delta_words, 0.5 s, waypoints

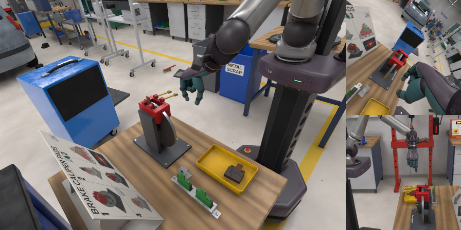R 29 350 533, -2 100 -3, -73 0 68, 14, tips 15 26 124, 15 67 126, 7 43 74, -10 40 66, -21 39 60. Base. Camera 1450, -6 61 79, 100 10 0

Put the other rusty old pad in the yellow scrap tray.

R left 137 up 4 away 65 tipaway 1 cw 2 tipright 1t500501500i500500500m500500500r500500499l500500500 B500500500
